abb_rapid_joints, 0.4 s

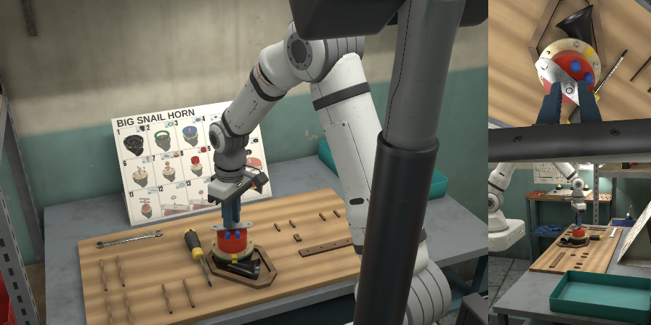R joints -15 26 114 0 41 -20, 517 125 999, -1 0 -100, -58 81 0, 19. Torso joints 565. Base. Camera -400 420 1704, 82 -29 -50, -34 -94 -1
MoveAbsJ [-15.2,25.6,114.1,0.2,40.5,-20.4], vmax, fine, tool0;
g_MoveTo 19.2;
Set_torso [565.4];
Set_base [0.0,0.0,0.0];

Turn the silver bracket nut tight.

MoveAbsJ [-15.3,25.7,114.0,-0.2,40.6,-76.2], vmax, fine, tool0;
